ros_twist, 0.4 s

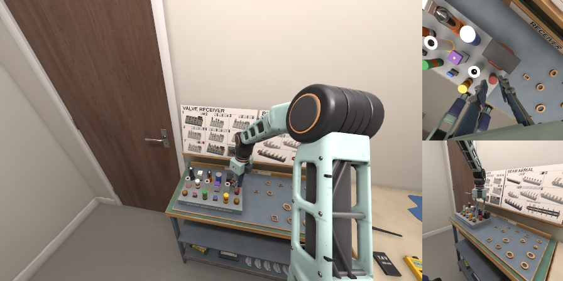R 507 103 124, 0 0 -100, 78 -63 0, 31. Base. Camera 7 151 714, 82 15 -55, 18 -98 0

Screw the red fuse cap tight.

twist: {linear: {x: 0.000, y: -0.001, z: 0.000}, angular: {x: 0.02, y: 0.00, z: 1.94}}
gripper: {position: 0.031}
cmd_vel: {linear: {x: 0.000, y: 0.000}, angular: {z: 0.000}}
